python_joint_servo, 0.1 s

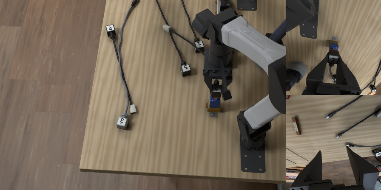R joints 1 26 73 82 90 1, 400 -292 119, -1 0 -100, -1 100 0, 75. L joints 53 -18 124 75 90 -37, 173 195 101, -1 1 -100, 100 0 -1, 27. Camera 272 926 1281, 8 -51 -86, -100 -8 -5
right.servo_j([0.023, 0.456, 1.274, 1.426, 1.574, 0.010])
right.gripper.move(0.075)
left.servo_j([0.918, -0.309, 2.167, 1.302, 1.567, -0.654])
left.gripper.move(0.027)

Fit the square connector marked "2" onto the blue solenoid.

left.servo_j([0.916, -0.309, 2.180, 1.291, 1.567, -0.652])
left.gripper.move(0.017)
